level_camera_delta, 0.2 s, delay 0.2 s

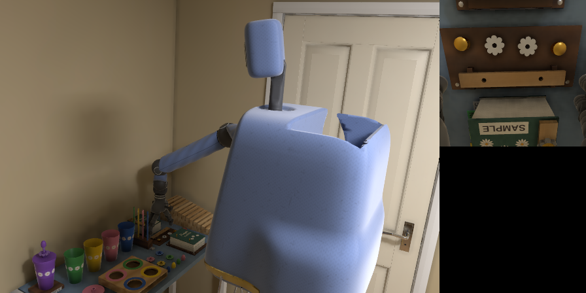R -274 998 1911, 0 100 -1, -57 -1 -82, 152, tips 0 -97 173, 15 96 174, -15 97 175. Base. Camera 1034, 2 26 97, 100 -6 0

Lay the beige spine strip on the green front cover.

R500511499500500500500t500500500i500500500m500500500 B500500500
